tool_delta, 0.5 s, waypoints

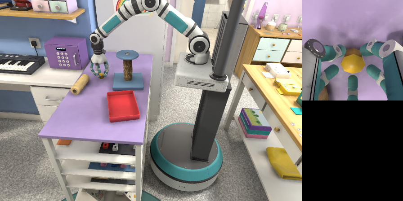R -319 671 1217, 0 100 0, 45 0 -89, 47, tips 0 -31 147, 30 -10 147, 19 26 147, -19 26 147, -31 -10 147. Base. Camera 1505, 3 59 81, 100 -4 0

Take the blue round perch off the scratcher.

R522521379500500499544t500468504i530490503m519526503r481525503l470490503 B500500500
